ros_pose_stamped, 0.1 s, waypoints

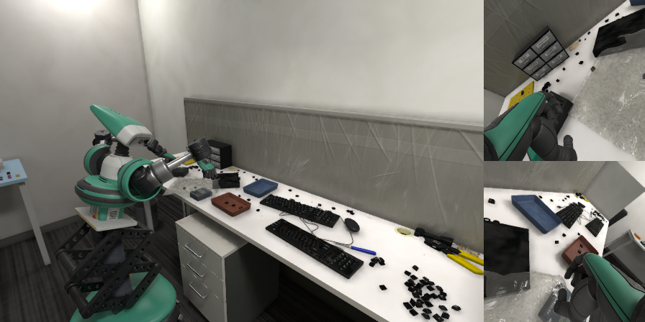R 551 -154 90, 1 1 -100, 14 -99 0, 10, tips 17 29 106, 17 65 108, 7 43 74, -10 40 66, -21 39 59. L 512 193 87, 0 0 -100, -100 1 0, 28, tips 16 -17 107, 16 -76 108, 6 -43 75, -10 -40 66, -22 -39 59. Base. Camera -399 -1233 702, 72 62 -33, 65 -76 -1
right_pose: {position: {x: 0.5509, y: -0.1543, z: 0.0901}, orientation: {x: -0.998, y: -0.069, z: -0.006, w: 0.003}}
right_gripper: {position: 0.0098}
right_thumb: {thumb_x: 0.0175, thumb_y: 0.0292, thumb_z: 0.1063}
right_index: {index_x: 0.0175, index_y: 0.0650, index_z: 0.1078}
right_middle: {middle_x: 0.0065, middle_y: 0.0430, middle_z: 0.0736}
right_ring: {ring_x: -0.0099, ring_y: 0.0399, ring_z: 0.0657}
right_little: {little_x: -0.0211, little_y: 0.0393, little_z: 0.0592}
left_pose: {position: {x: 0.5118, y: 0.1931, z: 0.0866}, orientation: {x: 0.704, y: -0.710, z: 0.001, w: 0.001}}
left_gripper: {position: 0.0276}
left_thumb: {thumb_x: 0.0162, thumb_y: -0.0169, thumb_z: 0.1070}
left_index: {index_x: 0.0165, index_y: -0.0757, index_z: 0.1081}
left_middle: {middle_x: 0.0062, middle_y: -0.0431, middle_z: 0.0745}
left_ring: {ring_x: -0.0101, ring_y: -0.0402, ring_z: 0.0659}
left_little: {little_x: -0.0215, little_y: -0.0387, little_z: 0.0591}
base: {forward: 0.0000, left: 0.0000, turn_left: 0.000}

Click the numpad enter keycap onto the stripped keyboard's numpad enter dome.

right_pose: {position: {x: 0.5515, y: -0.1533, z: 0.0898}, orientation: {x: -0.997, y: -0.073, z: -0.006, w: 0.002}}
right_gripper: {position: 0.0110}
right_thumb: {thumb_x: 0.0172, thumb_y: 0.0284, thumb_z: 0.1072}
right_index: {index_x: 0.0178, index_y: 0.0644, index_z: 0.1080}
right_middle: {middle_x: 0.0065, middle_y: 0.0433, middle_z: 0.0734}
right_ring: {ring_x: -0.0100, ring_y: 0.0400, ring_z: 0.0654}
right_little: {little_x: -0.0216, little_y: 0.0393, little_z: 0.0586}
left_pose: {position: {x: 0.5132, y: 0.1934, z: 0.0852}, orientation: {x: 0.708, y: -0.706, z: -0.001, w: 0.001}}
left_gripper: {position: 0.0283}
left_thumb: {thumb_x: 0.0162, thumb_y: -0.0171, thumb_z: 0.1070}
left_index: {index_x: 0.0165, index_y: -0.0750, index_z: 0.1081}
left_middle: {middle_x: 0.0063, middle_y: -0.0432, middle_z: 0.0737}
left_ring: {ring_x: -0.0101, ring_y: -0.0402, ring_z: 0.0660}
left_little: {little_x: -0.0209, little_y: -0.0388, little_z: 0.0583}
base: {forward: 0.0129, left: 0.0452, turn_left: -0.004}
